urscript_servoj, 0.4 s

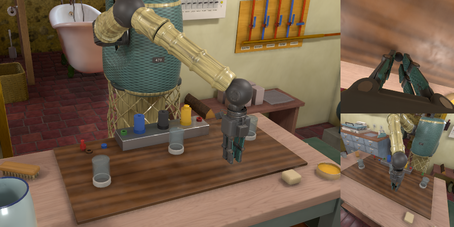R joints 114 3 41 66 -45 -62 36, 907 50 65, 2 0 -100, -10 100 0, 20. Torso joints 623. Camera 1878 -521 731, -85 30 -42, 32 95 3
servoj([1.9825, 0.0451, 0.7221, 1.1601, -0.7841, -1.0812, 0.6325])
rq_move(209)
set_torso([0.623])

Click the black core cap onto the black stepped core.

servoj([2.1488, 0.1561, 0.6946, 1.4608, -0.7911, -1.0115, 0.7086])
rq_move(234)
